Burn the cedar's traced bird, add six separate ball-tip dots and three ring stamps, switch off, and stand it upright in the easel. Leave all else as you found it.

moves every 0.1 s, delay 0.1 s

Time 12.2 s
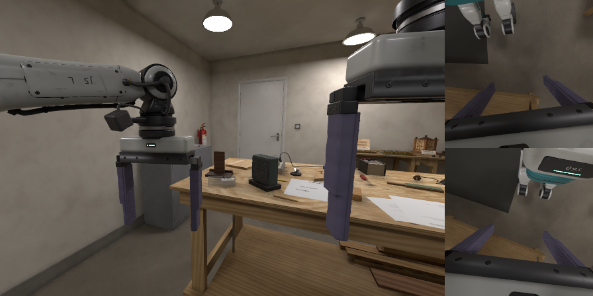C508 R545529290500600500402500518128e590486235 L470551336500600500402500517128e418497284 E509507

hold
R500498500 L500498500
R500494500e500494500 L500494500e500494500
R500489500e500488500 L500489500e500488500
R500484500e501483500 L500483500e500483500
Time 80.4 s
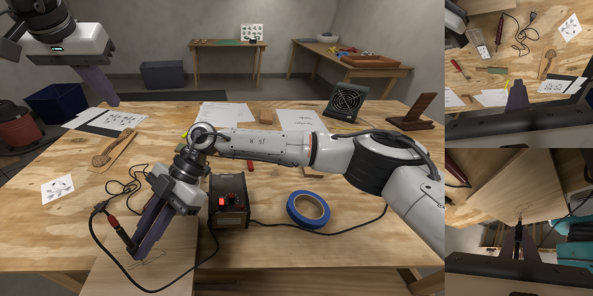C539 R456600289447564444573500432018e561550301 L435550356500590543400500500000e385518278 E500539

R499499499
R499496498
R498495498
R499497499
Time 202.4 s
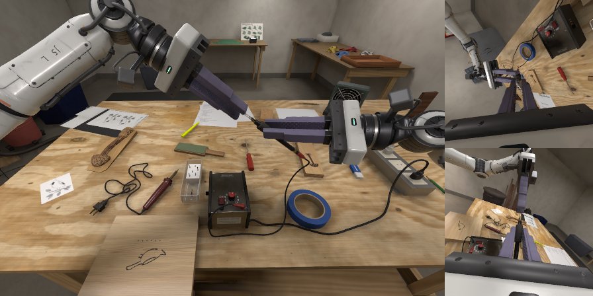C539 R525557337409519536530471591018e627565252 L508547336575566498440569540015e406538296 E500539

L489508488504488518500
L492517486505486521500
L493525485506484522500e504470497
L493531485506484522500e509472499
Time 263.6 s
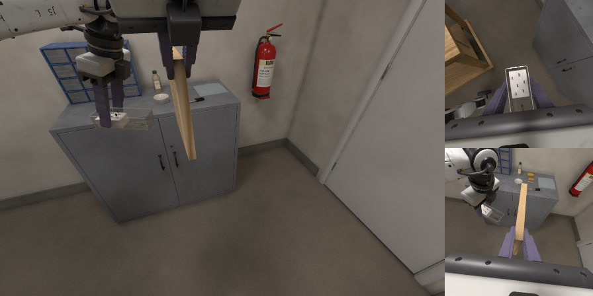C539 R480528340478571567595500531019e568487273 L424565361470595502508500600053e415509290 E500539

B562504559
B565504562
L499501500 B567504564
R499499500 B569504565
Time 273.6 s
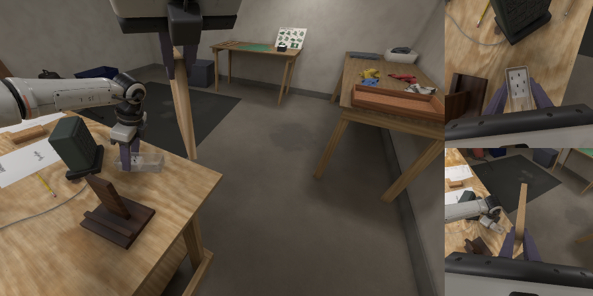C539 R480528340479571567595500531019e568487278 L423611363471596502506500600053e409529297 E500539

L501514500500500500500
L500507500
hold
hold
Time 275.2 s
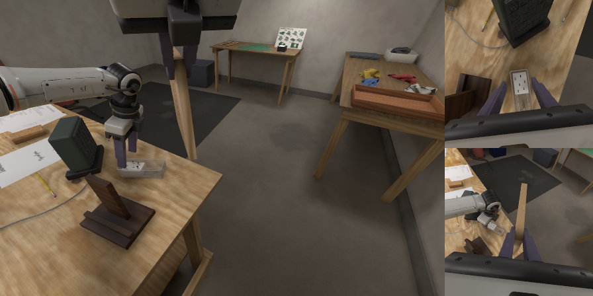C539 R480528339479571567595500531019e567487278 L422596361471596502505499600065e407521294 E500539

L483442482499496500500
L478447478499495500500
R499498499501499500500 L472454476499494500500
R492497492500495500500 L463466473500493500500
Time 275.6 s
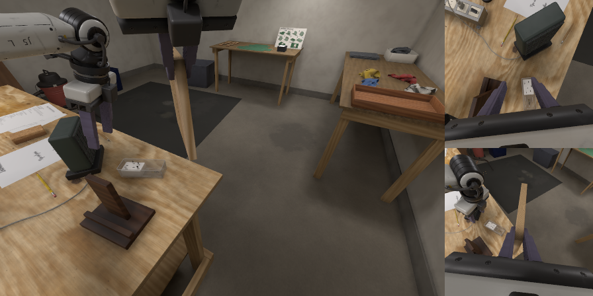C539 R479528339478571566595500532019e567487278 L410570351471596499497500600065e398511285 E500539

R484495484499491500500 L455478469500492500500
R476493477499487499500 L448487466499491500500
R471492472499484499500 L446491466499491500500
R470492470500482500500 L446492466499491501500
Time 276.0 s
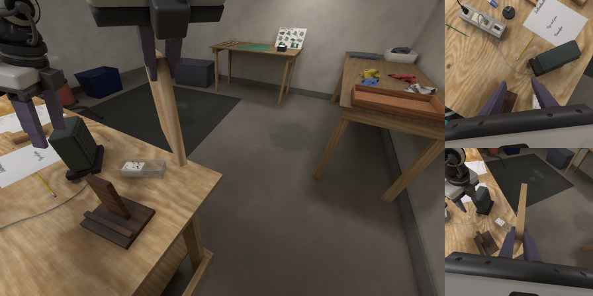C539 R470526330467574559587499549019e566487279 L390565338472596496485500599065e383511271 E500539

R470492469500482500500e493501501 L446492466499490501500e476505468
R470492468500482500500e491501501 L447492467499491501500
R469491468501482501500e490502503 L450492469500492501500
R470491469501482502500e491504504 L458493474500493501500
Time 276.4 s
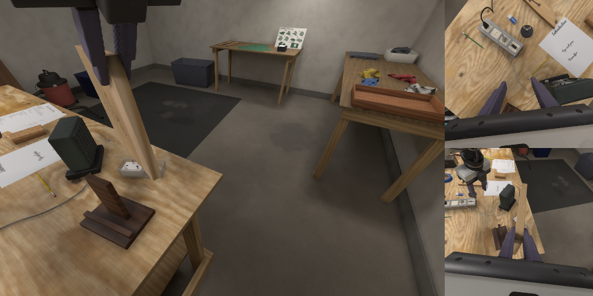C539 R456522317452574547570500571019e562488280 L366561324472596492472500596065e373514258 E500539

R470492469501482502500e489504504 L469495480499494501500
R471492470501482502500e488505505 L483497490
R472495471502483503500e488506505
R478504477502486503500e493508506 L500500500
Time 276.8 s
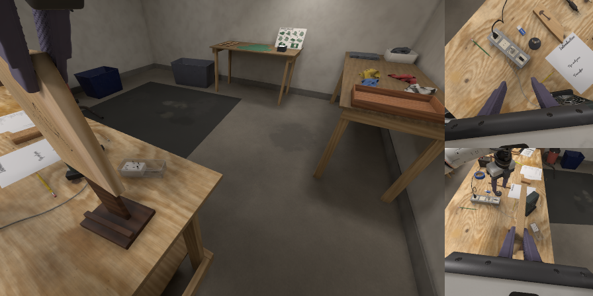C539 R443520303440572533548500587019e556491282 L358560319472596490467500594065e370516254 E500539

R484516483501489503500e497510508 L501500500500500500500
R491530493501494502500e502513510
R498543500e505515511
R502549504501499500500e506515511
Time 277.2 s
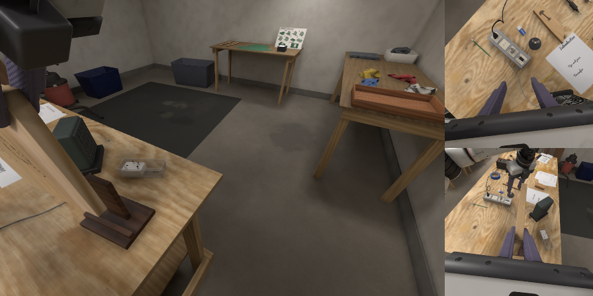C539 R438532299435570528539499592019e556496286 L358560319472596490467500594065e370516254 E500539

R503549505e505515511 L500499500
R503546505501500499500e503514509
R503540505e501512507
R503531504501500500500e501510506
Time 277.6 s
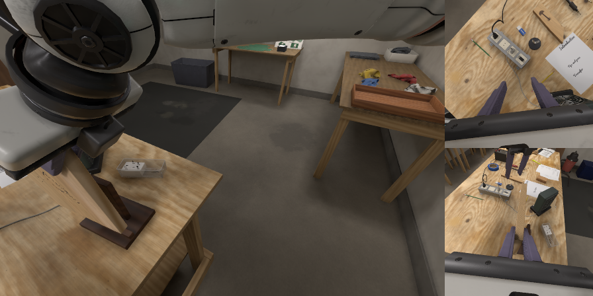C539 R440553302436571529539498592019e558502290 L358560319472596490467500594065e370516254 E500539

R502521503e501507504
R501510502e500503502
hold
hold
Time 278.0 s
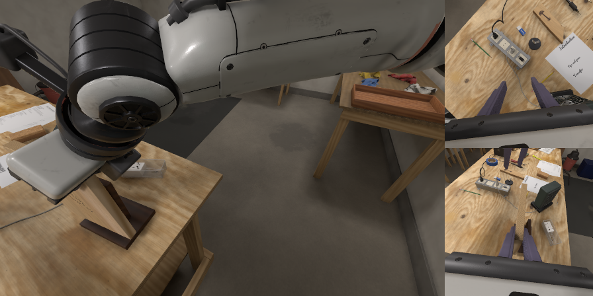C539 R440559303436571529539497592019e558504292 L358560319472596490467500594065e370516254 E500539

hold
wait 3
R500498500
R500498500500500501500
hold
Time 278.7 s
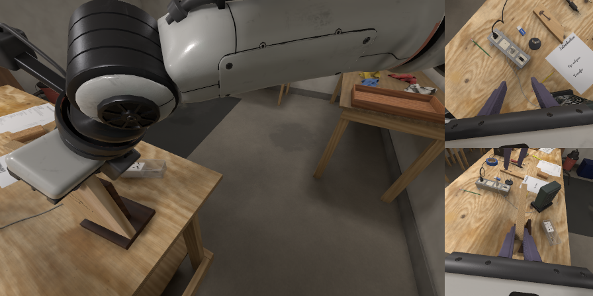C539 R440559303436571529539498592019e558504292 L358560319472596490467500594065e370516254 E500539

hold
R504505509
R507510517500501501500
R506508516
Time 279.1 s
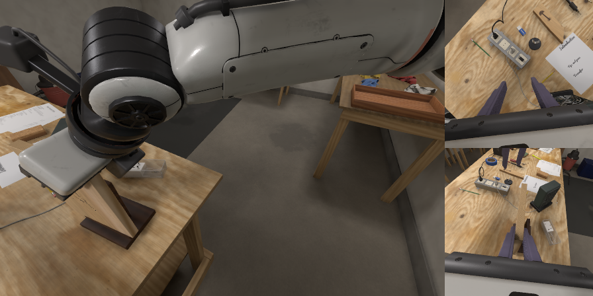C539 R442562307436571529539498592019e559507293 L358560319472596490467500594065e370516254 E500539

R503504508
R501503502
R501504500
R501506500
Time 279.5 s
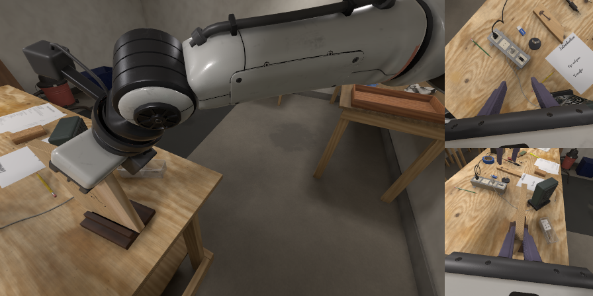C539 R443564308436571529539498592019e560508294 L358560319472596490467500594065e370516254 E500539

R500507501
R500507501499500501500
R501505501
R501504502
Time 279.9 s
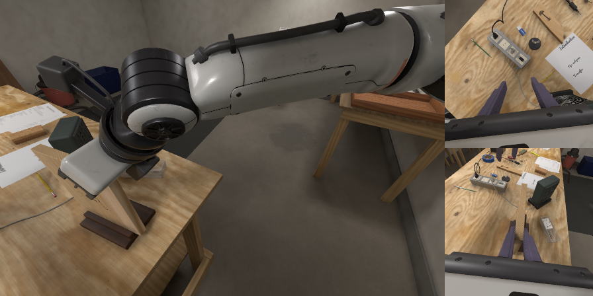C539 R443567309436571528539499592019e561510294 L358560319472596490467500594065e370516254 E500539

R501503502499500502500
R500501501499500501500
R500501500
hold
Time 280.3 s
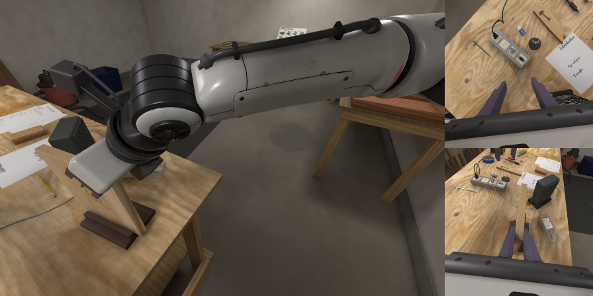C539 R443567309435571528539500592019e561511295 L358560319472596490467500594065e370516254 E500539

hold
R500502500499500500523
hold
hold
hold
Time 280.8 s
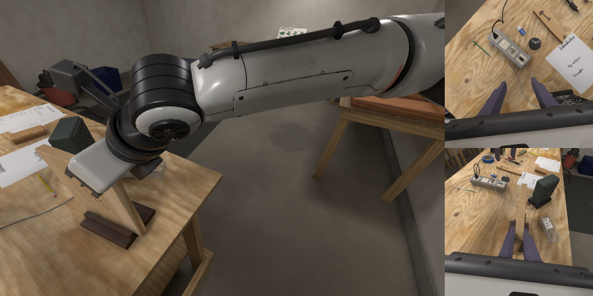C539 R443567310435571528539500592019e561511295 L358560319472596490467500594065e370516254 E500539

hold
R500500500500500500500
R500499500
hold
hold
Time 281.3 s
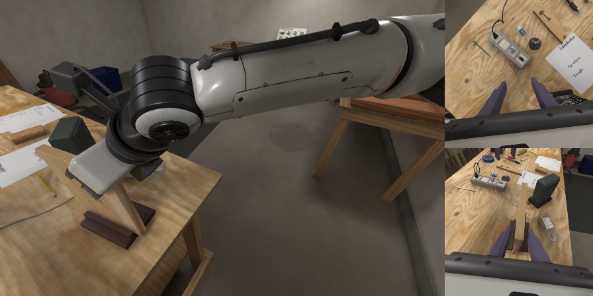C539 R443568309435571528539501592042e561511295 L358560319472596490467500594065e370516254 E500539

hold
hold
hold
R500501500
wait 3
R511488495
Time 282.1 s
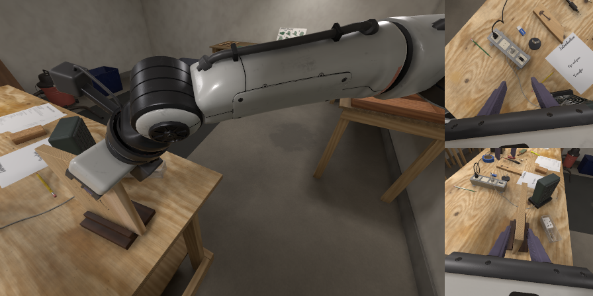C539 R443568309435571528539501592042e561511295 L358560319472596490467500594065e370516254 E500539

R522475491e523484491
R530463488
R533456486
R532451487
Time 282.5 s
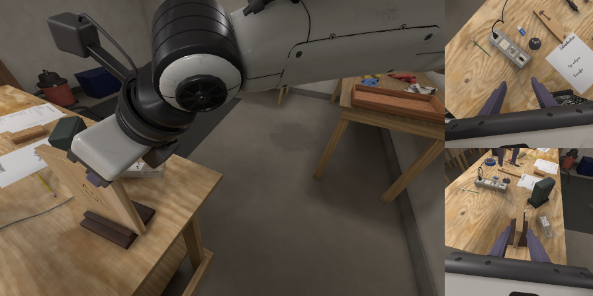C539 R455553304435570528540500592042e574504290 L358560319472596490467500594065e370516254 E500539

R529451489
R523458491e520487486
R516468493e513489488
R508482496
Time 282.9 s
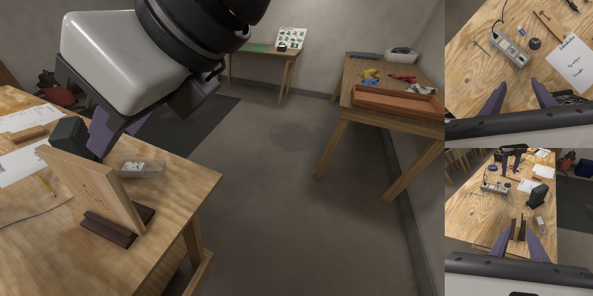C539 R465535300435571528539500592042e583499284 L358560319472596490467500594065e370516254 E500539

hold
hold
hold
R500500500
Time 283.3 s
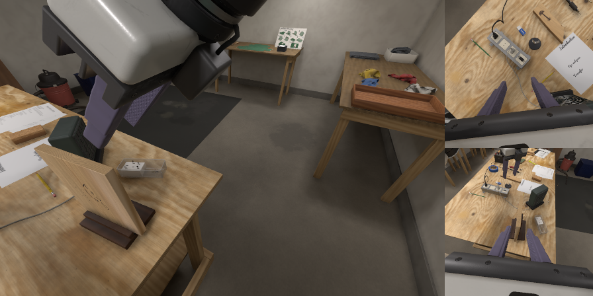C539 R466533300435571528539500592042e583498283 L358560319472596490467500594065e370516254 E500539

hold
hold
hold
hold
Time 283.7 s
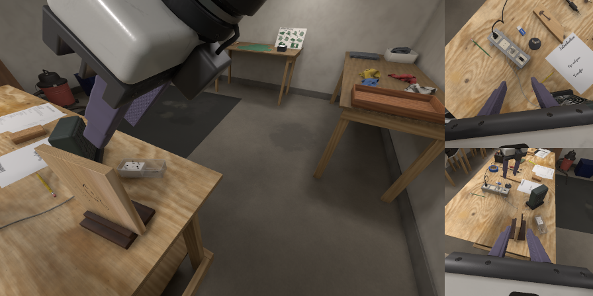C539 R466533300435571528539501592042e583498283 L358560319472596490467500594065e370516254 E500539

hold
hold
hold
hold
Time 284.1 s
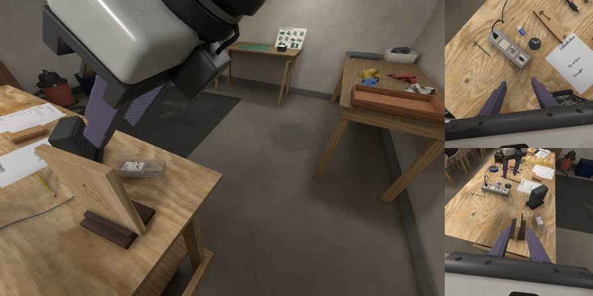C539 R466533300435571528539501592042e583498283 L358560319472596490467500594065e370516254 E500539

done
